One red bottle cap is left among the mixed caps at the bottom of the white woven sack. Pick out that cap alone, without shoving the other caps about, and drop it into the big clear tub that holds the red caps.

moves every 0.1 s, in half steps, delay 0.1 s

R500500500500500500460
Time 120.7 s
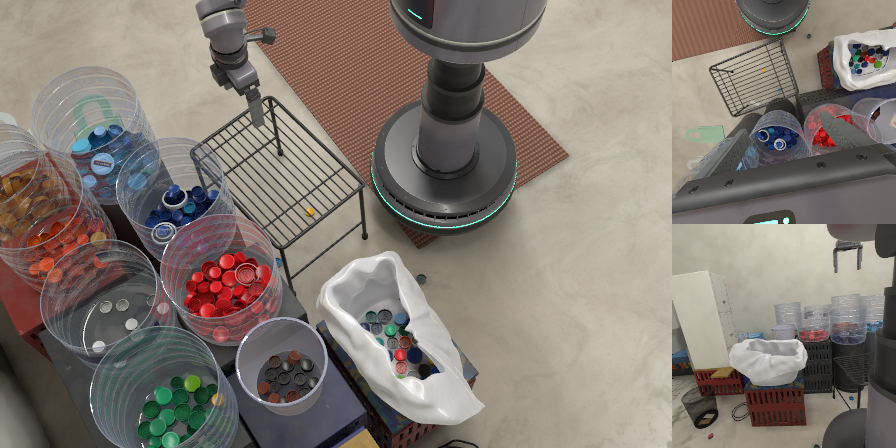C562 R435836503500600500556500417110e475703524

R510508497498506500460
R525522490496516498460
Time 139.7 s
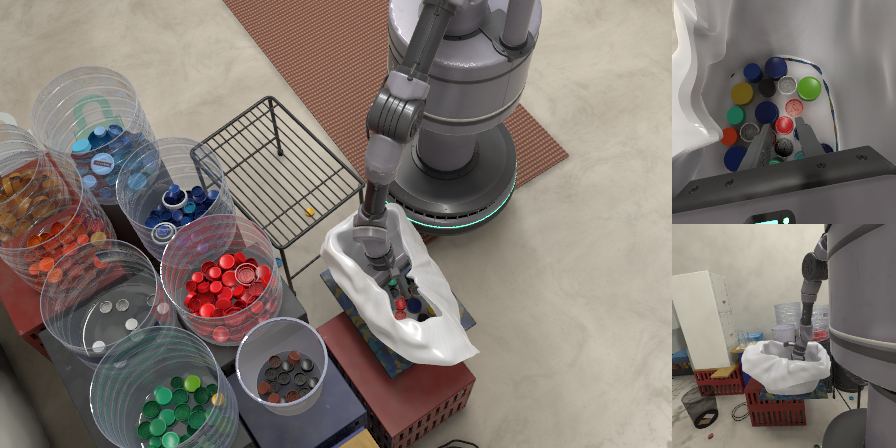C562 R518974446527591469425500434036e515838496

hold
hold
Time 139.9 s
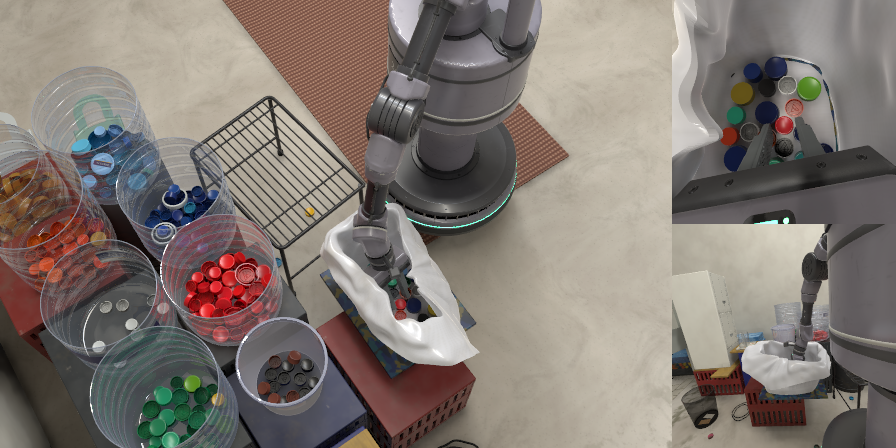C562 R518974446527591469425500434036e515838496

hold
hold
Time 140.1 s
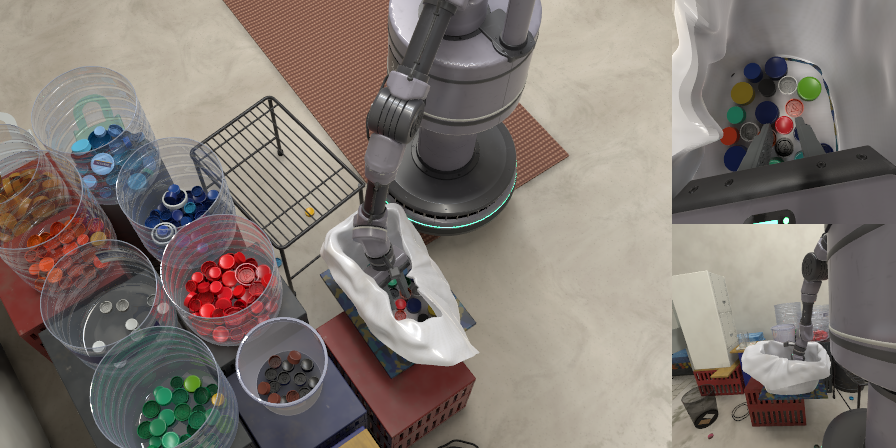C562 R518974446527591469425500434036e515838496

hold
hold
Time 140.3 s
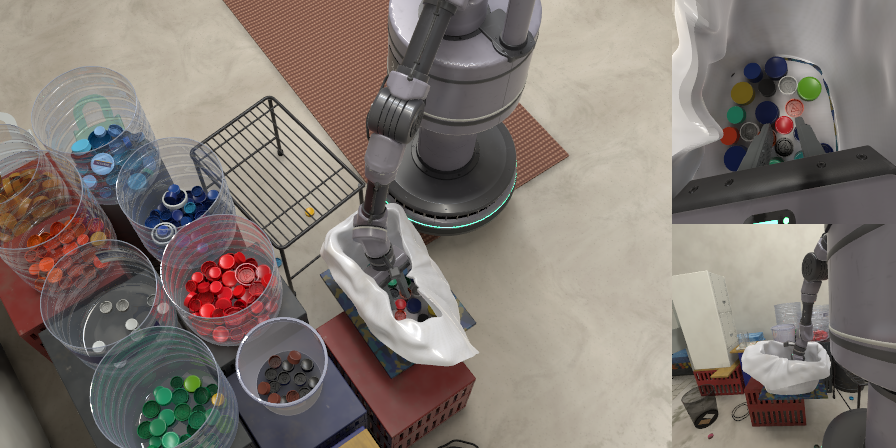C562 R518974446527591469425500434036e515838496

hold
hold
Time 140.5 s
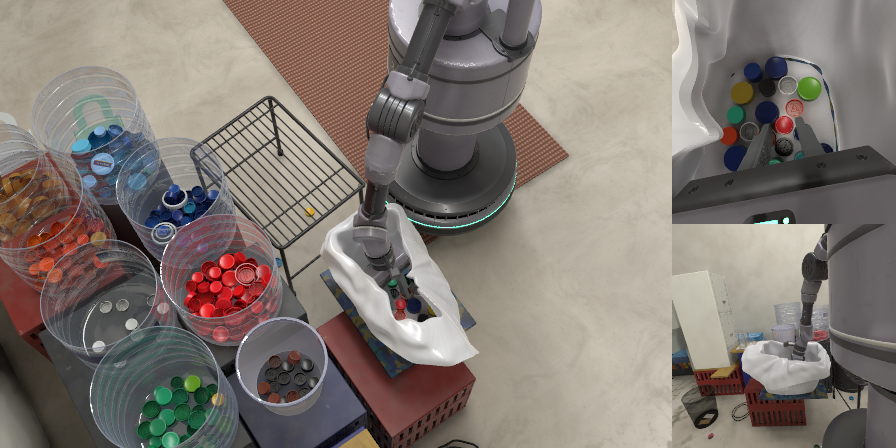C562 R518974446527591469425500434036e515838496

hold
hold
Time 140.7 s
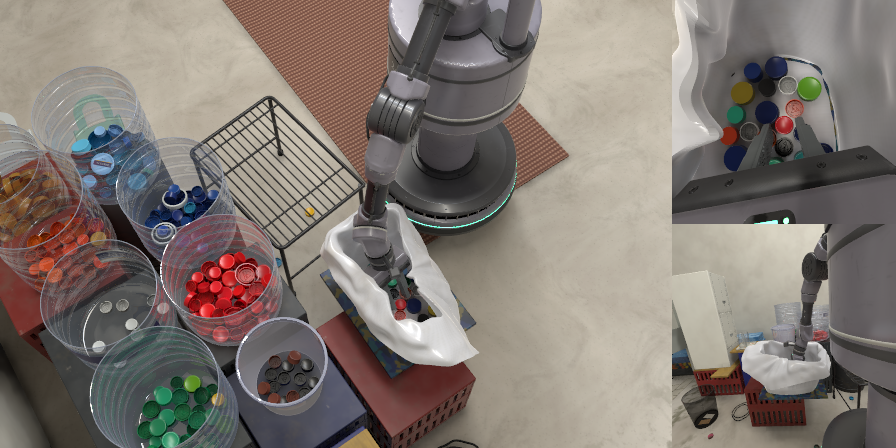C562 R518974446527591469425500434036e515838496

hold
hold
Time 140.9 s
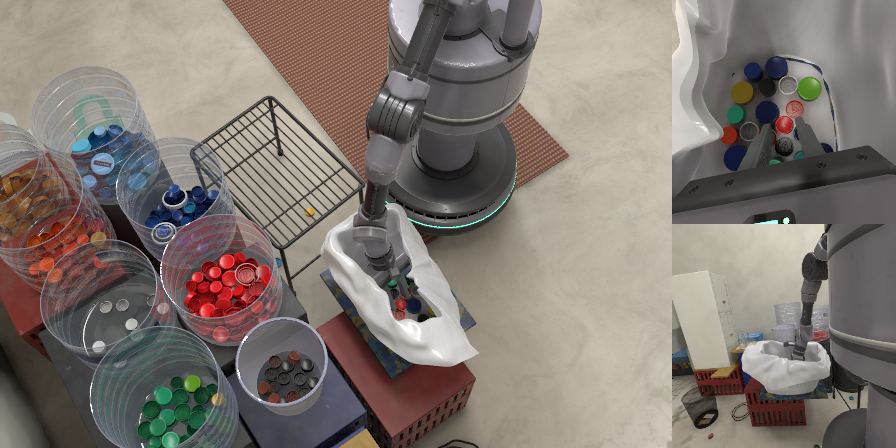C562 R518974446527591469425500434036e515838496

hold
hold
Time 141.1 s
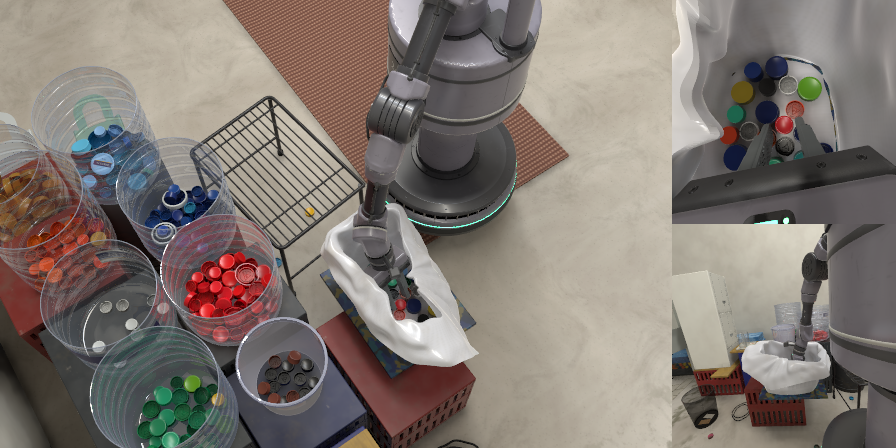C562 R518974446527591469425500434036e515838496

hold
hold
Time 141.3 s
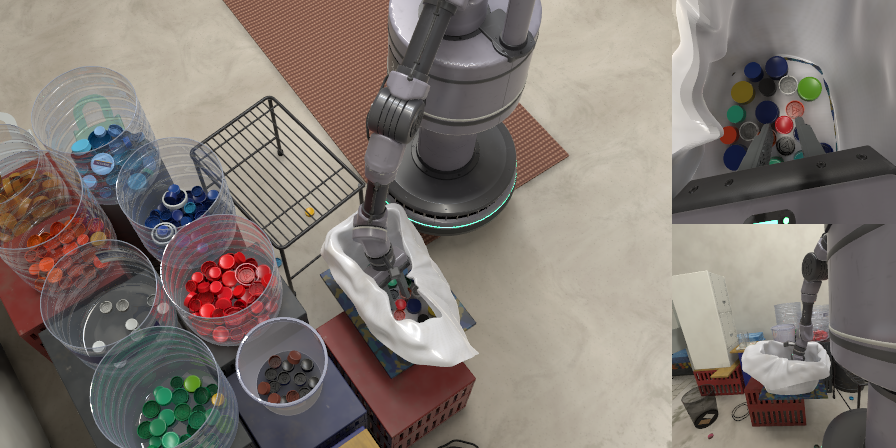C562 R518974446527591469425500434036e515838496

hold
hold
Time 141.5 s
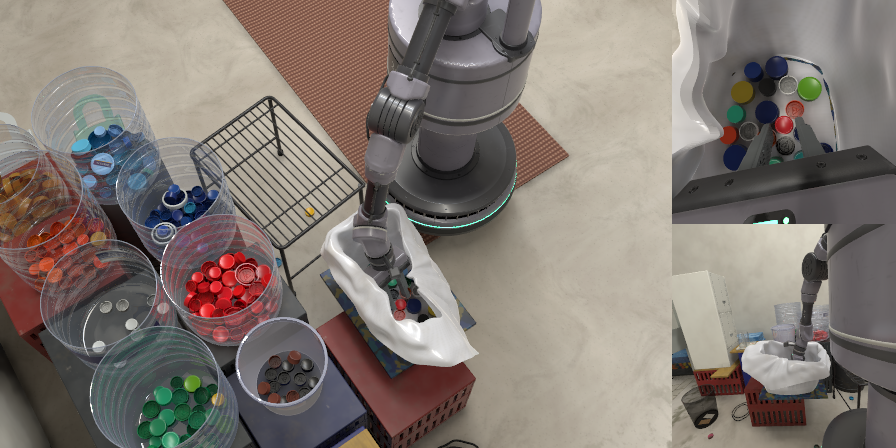C562 R518974446527591469425500434036e515838496

R502498502
R504494500
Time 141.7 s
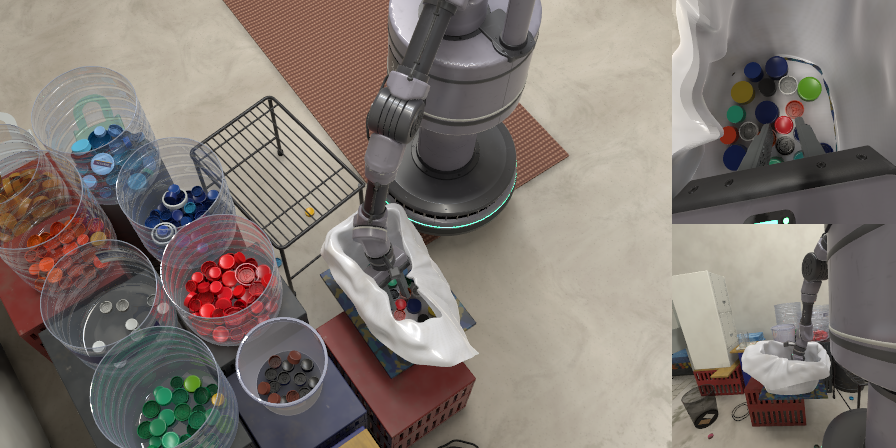C562 R518973446527591469425500434036e515838495

R511496489
R518498479
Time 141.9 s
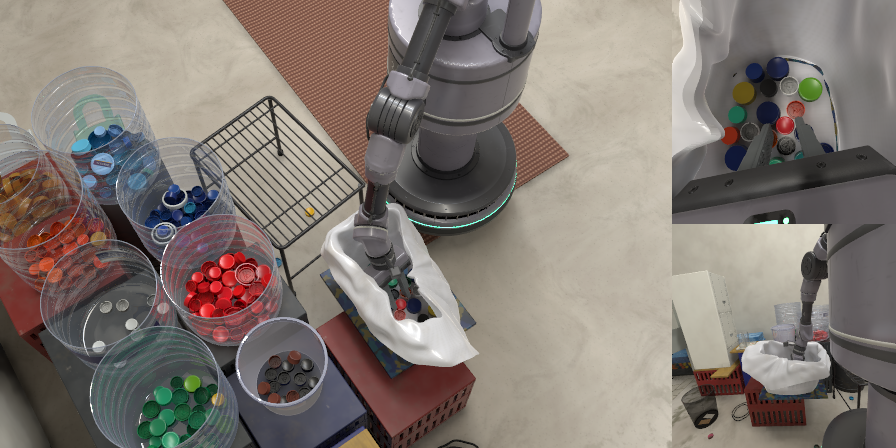C562 R519973445527591469425500434036e515838495

R513504485
R504508496
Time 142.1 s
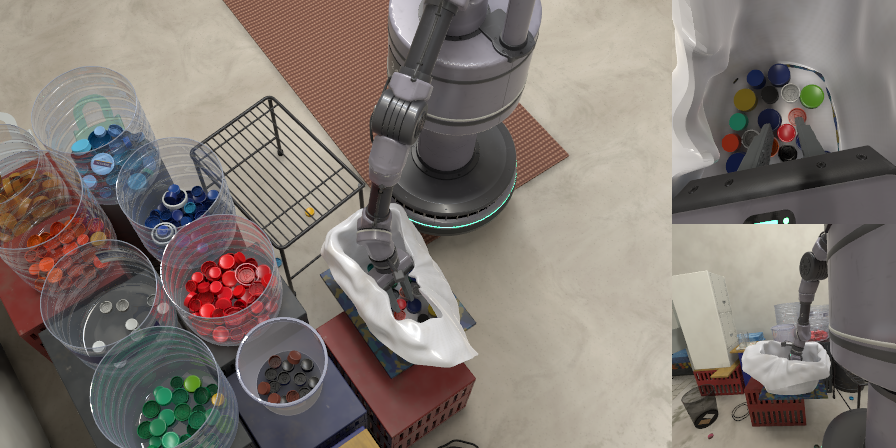C562 R521973443527592470425500434036e517839495

R498508502
R496504502500502500500
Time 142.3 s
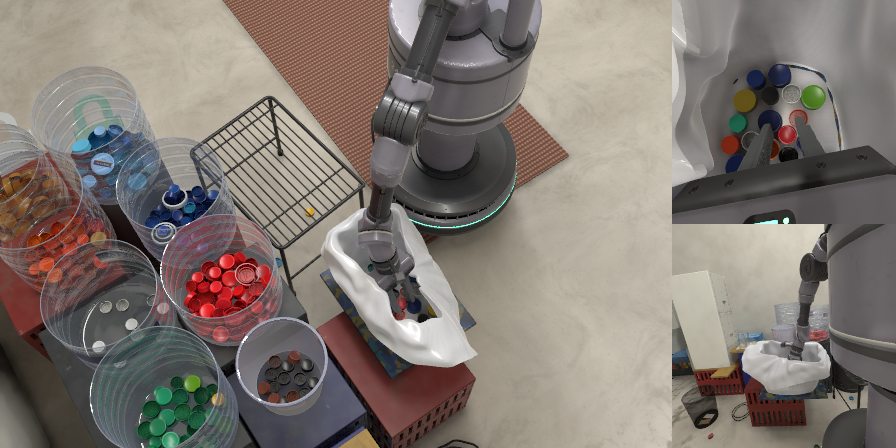C562 R521974443527591470425500434036e517840495

R496502504
R496502506
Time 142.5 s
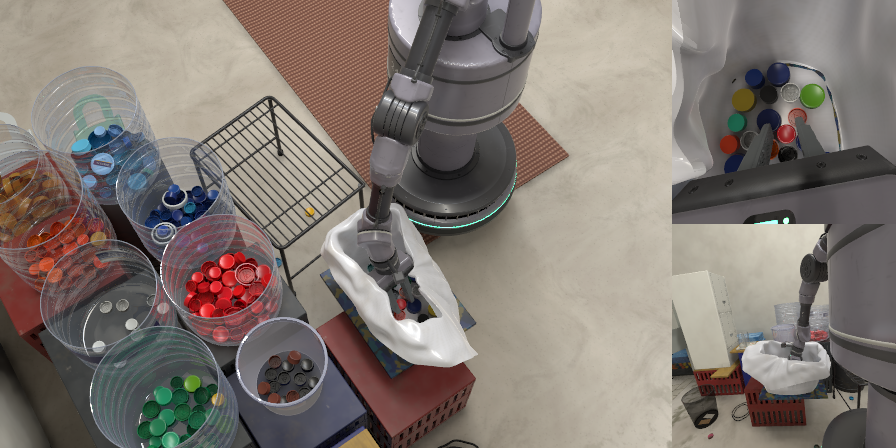C562 R520974444526591469424500435036e517840496

hold
R498500502
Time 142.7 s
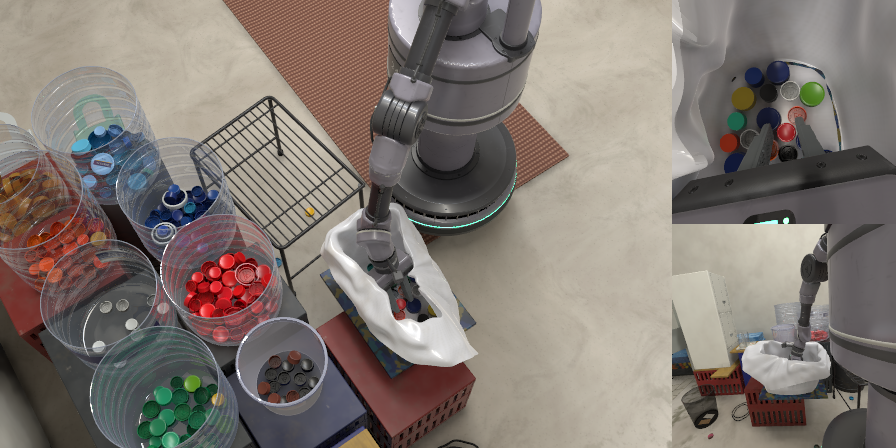C562 R520975444526591469424500435036e517840496

R500502500
R502504498
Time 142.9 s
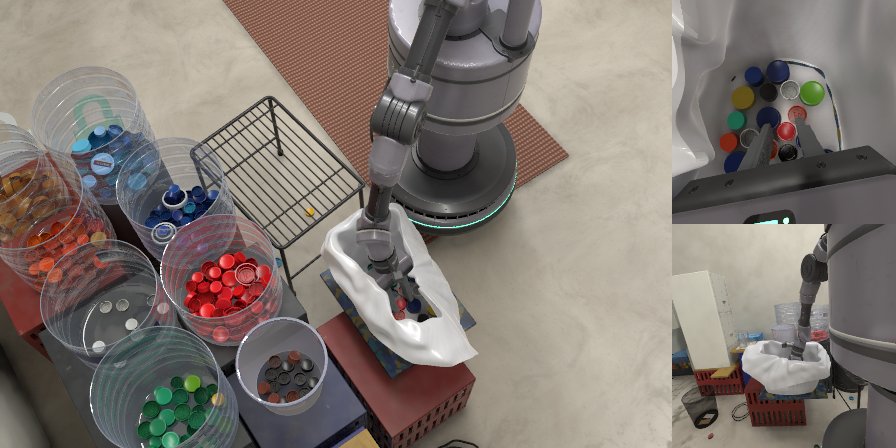C562 R520975444526591469424500435036e517840496

R502504496
R502502496
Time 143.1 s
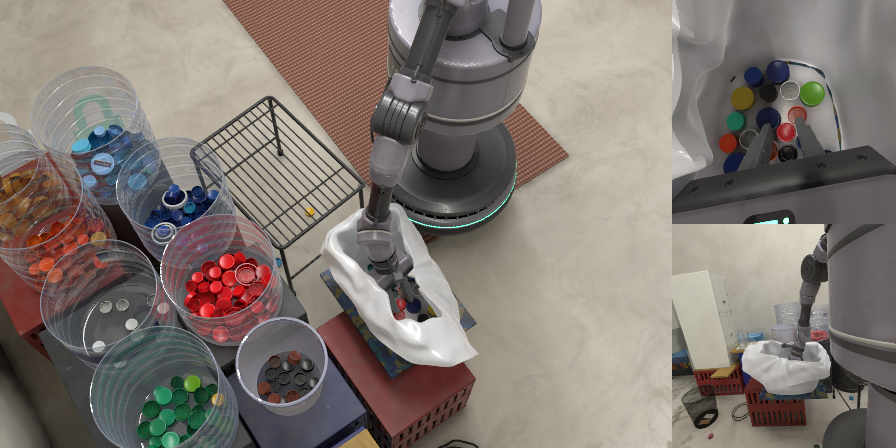C562 R520975444526591470424500435036e517841496

R504500496
R504500494
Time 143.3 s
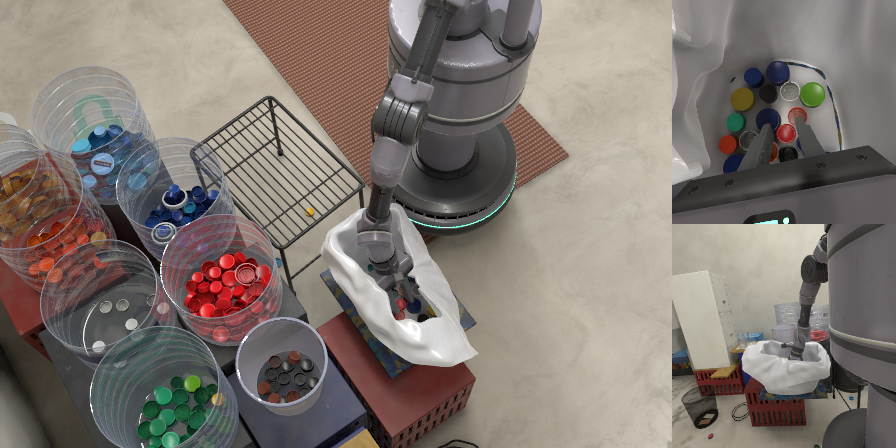C562 R521975444526592470424500435036e518841496

R504500494
R502500498
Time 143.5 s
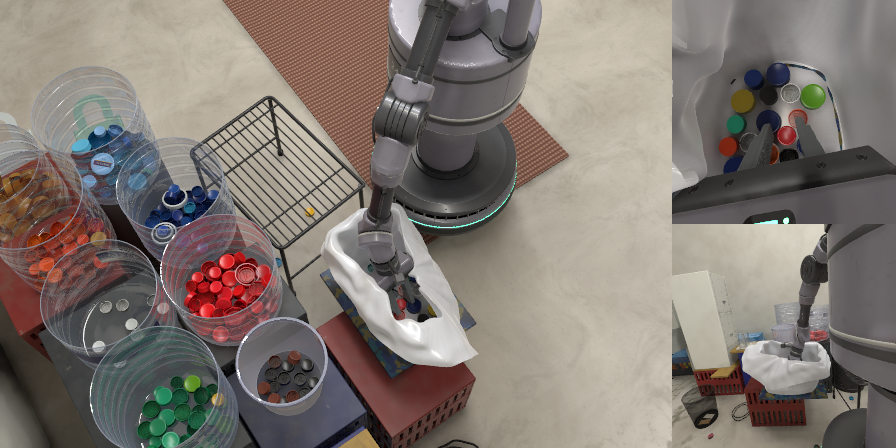C562 R521975443526592469424500435036e518841496

R498500502
R496502504
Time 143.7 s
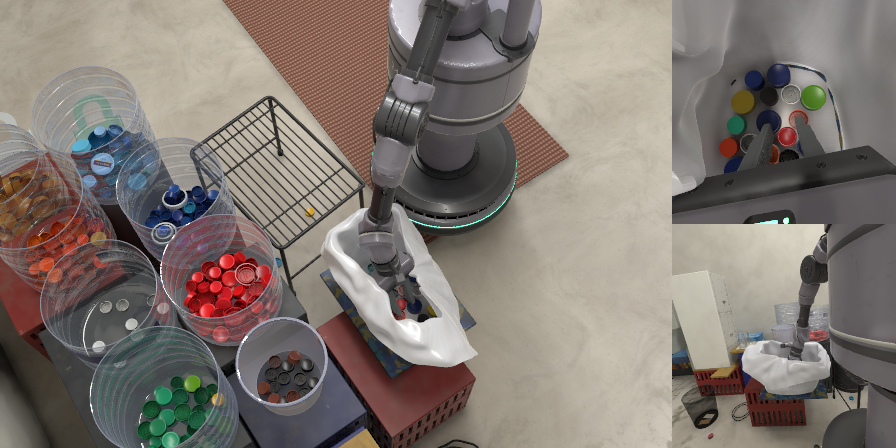C562 R521975443526592469424500435036e518841496

R496504506
hold
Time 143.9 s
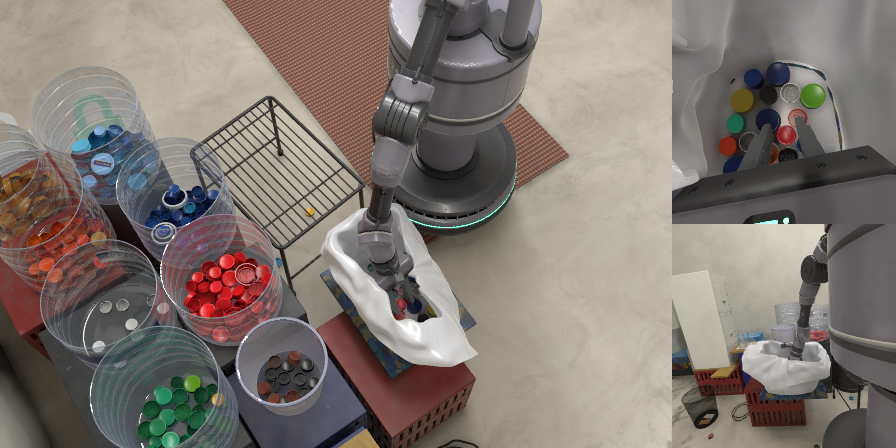C562 R521976444526591469424500435036e518842496

R498500502
hold
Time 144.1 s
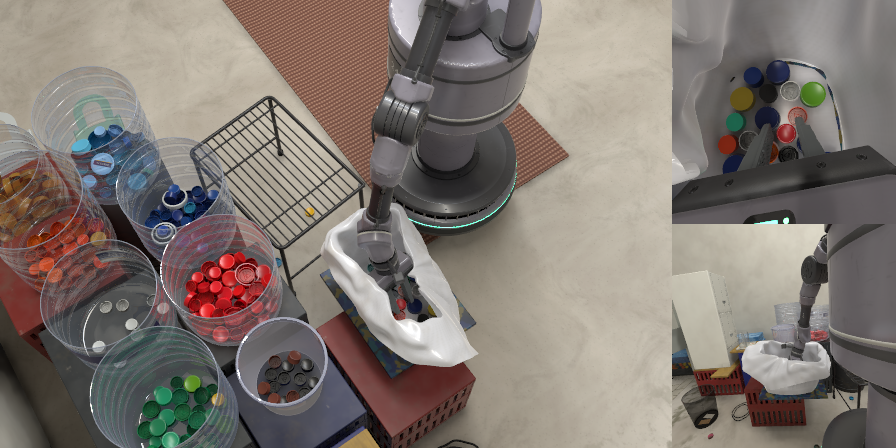C562 R520976444526591469424500435036e517842496

hold
hold
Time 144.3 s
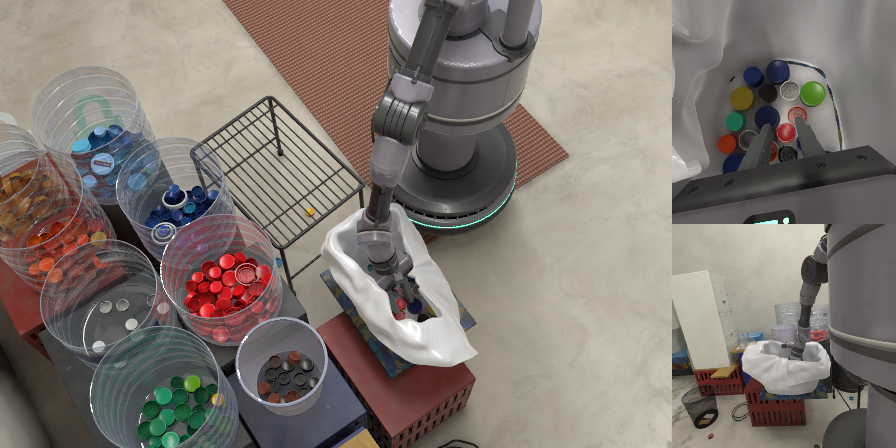C562 R520976444526591469424500435036e517842496

R500500498
R500500498500500500497
hold
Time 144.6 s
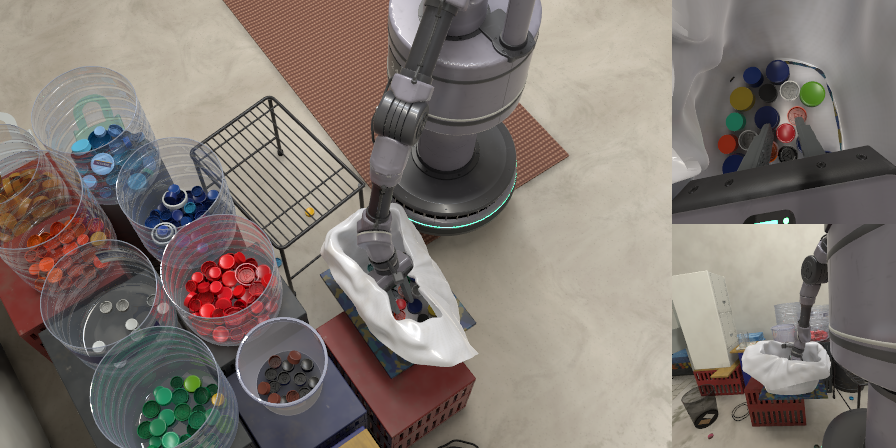C562 R520976444526591469424500435036e517842497

hold
hold
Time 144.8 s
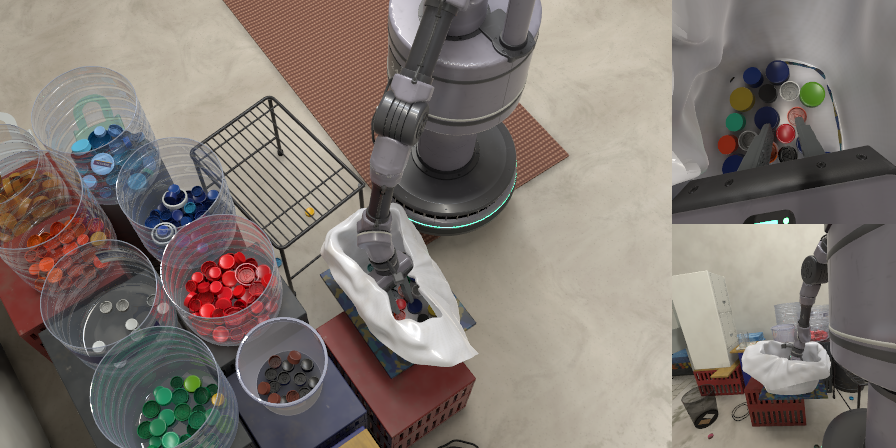C562 R520976444526591469424500435035e517842497

R500500500500500500497
hold
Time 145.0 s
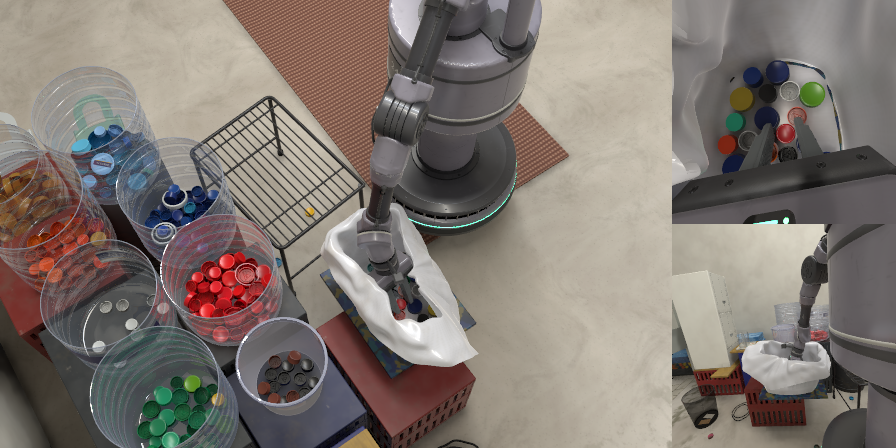C562 R520976444526591469424500435030e517842497

R502500500500500500497
hold
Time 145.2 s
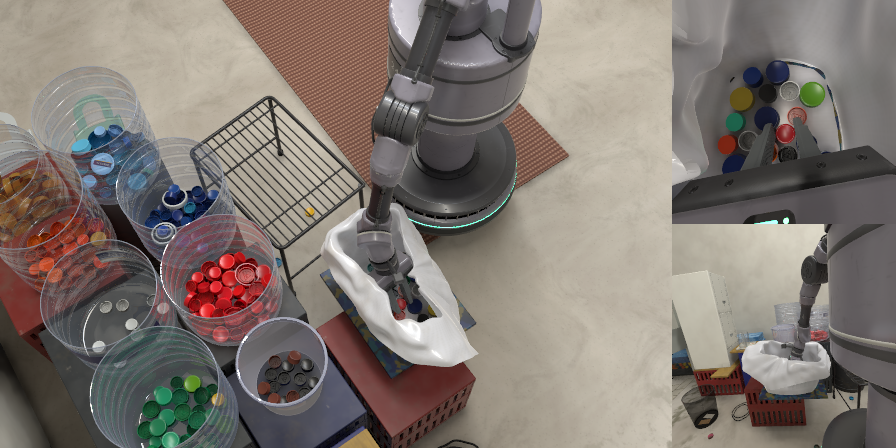C562 R520976444526591469424500435030e518842496

hold
R500494500
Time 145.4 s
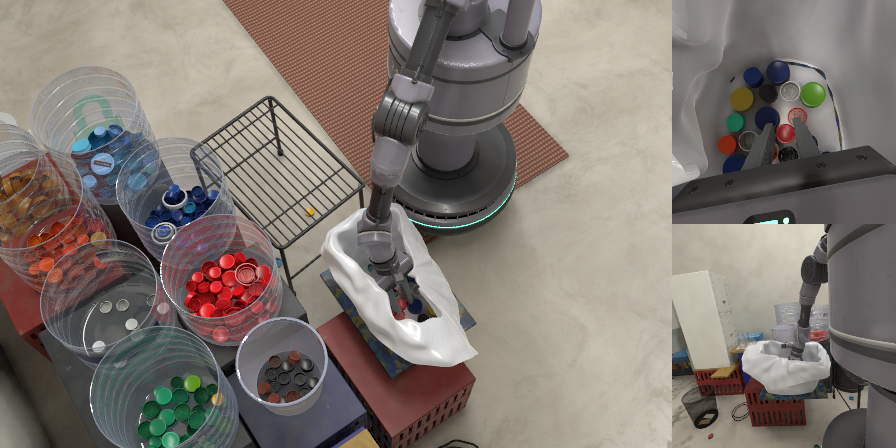C562 R521976444526591469424500435029e518842496

R500486500
R500478500
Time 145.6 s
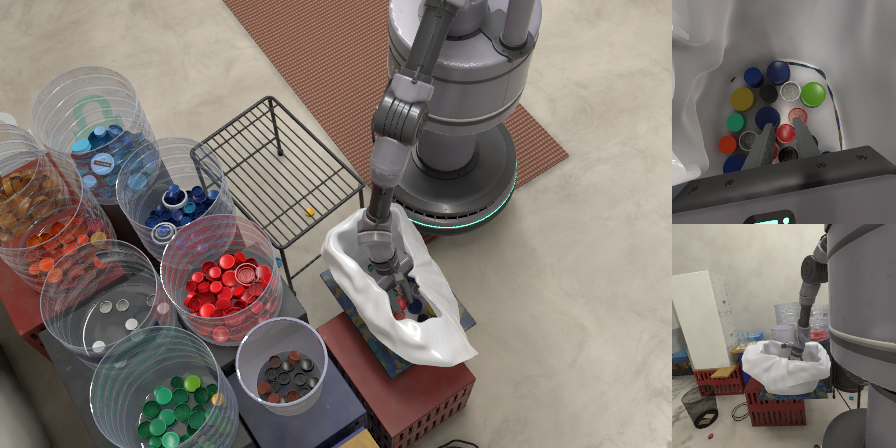C562 R520975444526591469424500435029e517839495

R498472500
R493468507
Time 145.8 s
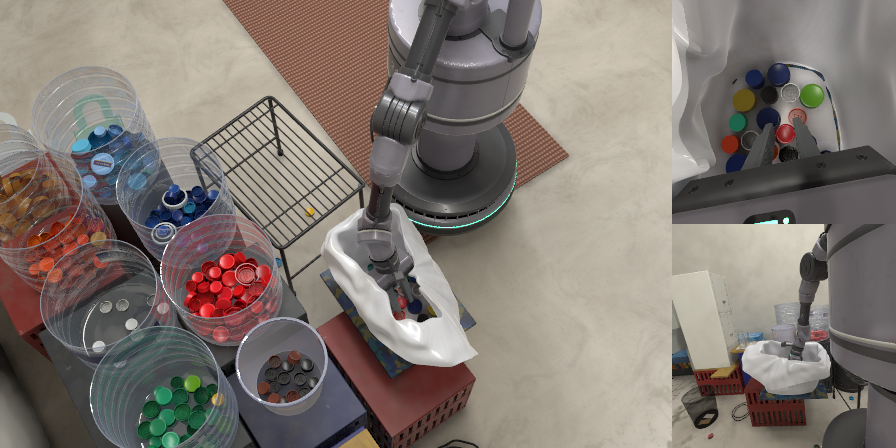C562 R520972444526591469424500435029e516835493

R491468515
R493480511
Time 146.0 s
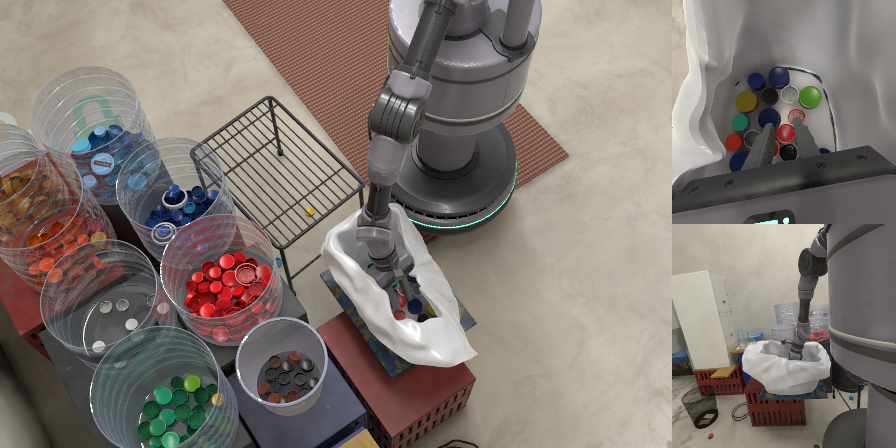C562 R519968445526591469424500435029e514830491

hold
hold
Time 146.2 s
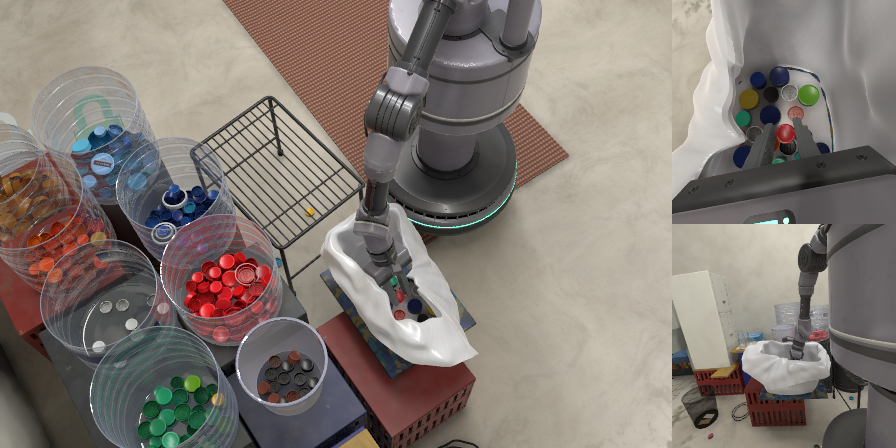C562 R519967446526591469424500435029e513829491

hold
hold
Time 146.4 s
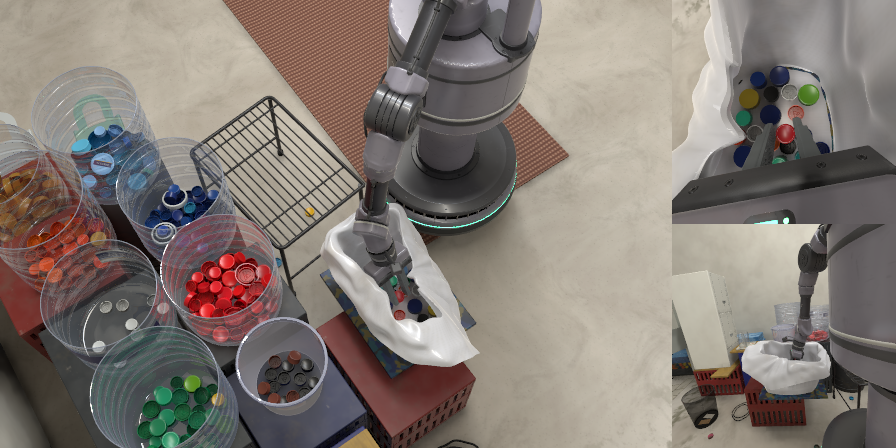C562 R519967446526591469424500435029e513829491

hold
hold
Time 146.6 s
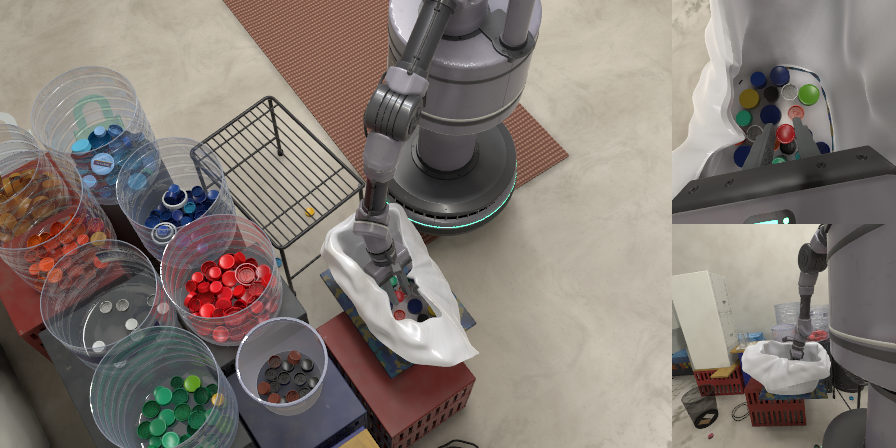C562 R519967446526591469424500435029e513829491

R491498507
R481492516
R469486530
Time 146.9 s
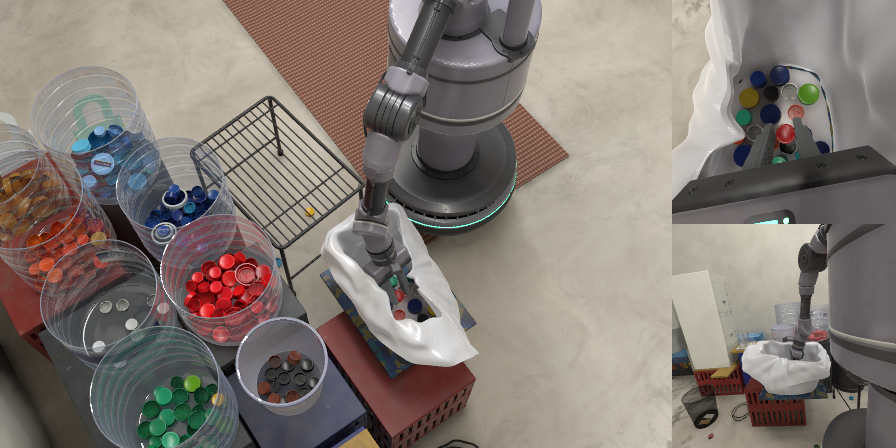C562 R517966447526591469424500435029e511828492

R461480541
R462464545
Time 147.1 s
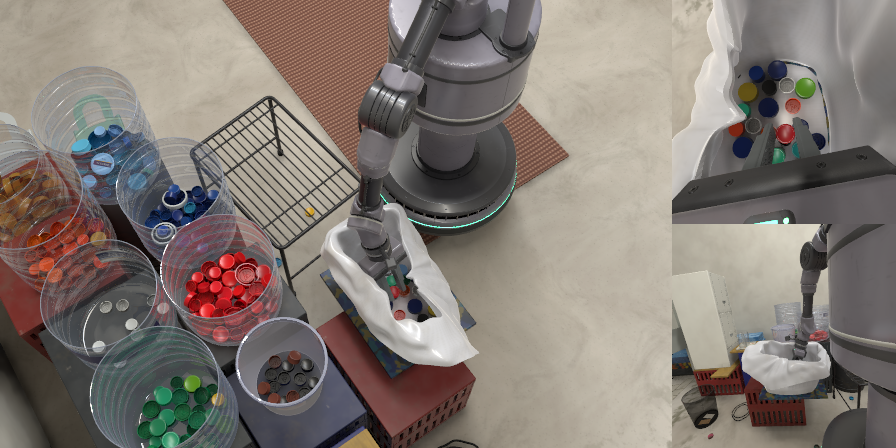C562 R514964451526591469424500435029e506825493

R468446546
R475430540
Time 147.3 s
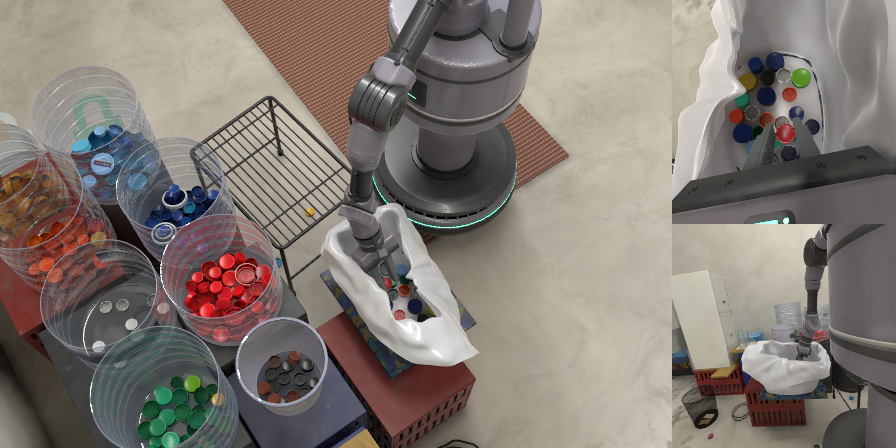C562 R509959456526591469424499435029e501818494

R483416531502498498500
R492400519
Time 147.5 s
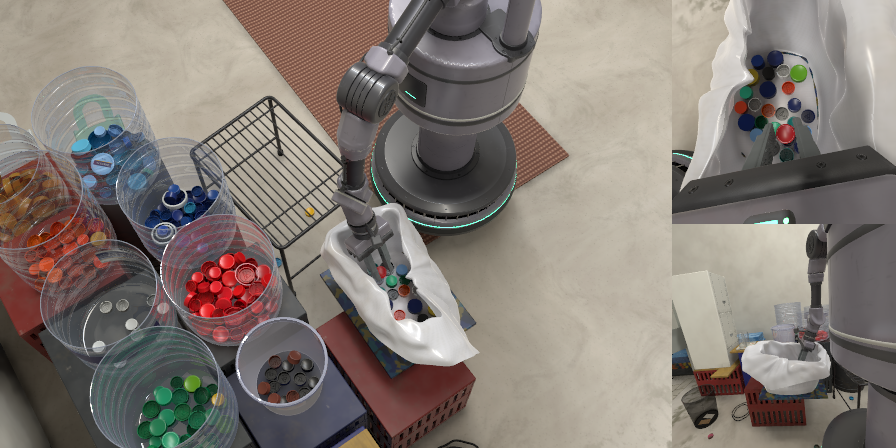C562 R507951460526591469424499435029e497808494

R497388508
R492386499502500500500
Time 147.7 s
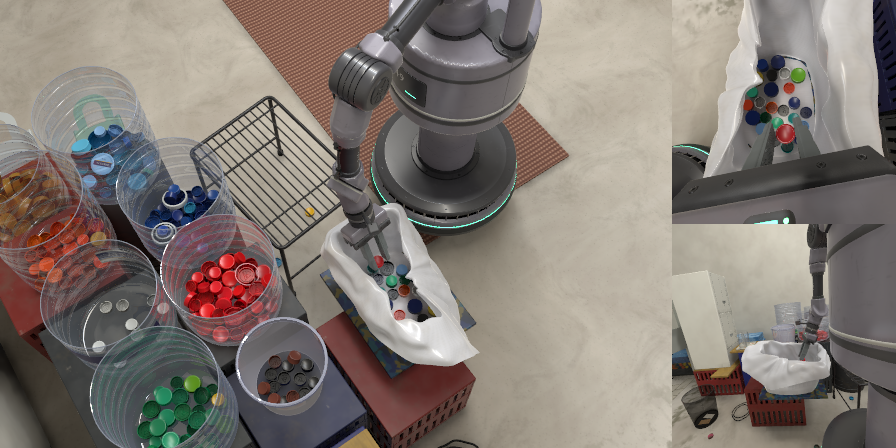C562 R506939461526591469424499434029e496795493

R478388494502500502500
R457394488500500506500
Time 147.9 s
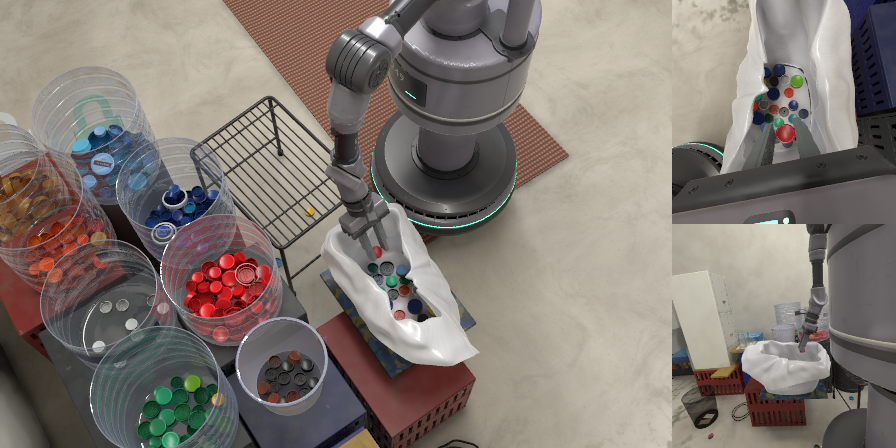C562 R504926461525592469424499435029e496783495

R435404481499500510500
R418414475501502512500
